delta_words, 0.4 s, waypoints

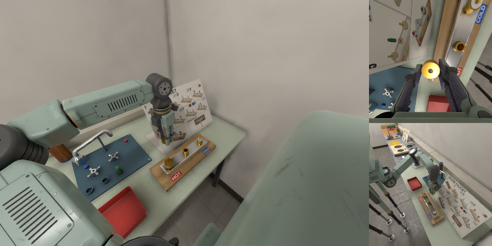R -87 407 394, -1 100 -1, 80 0 -60, 37. Base. Camera 535, 0 63 78, 100 0 0

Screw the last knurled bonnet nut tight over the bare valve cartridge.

R right 100 up 24 away 31 ccw 26 close 9 B500500500
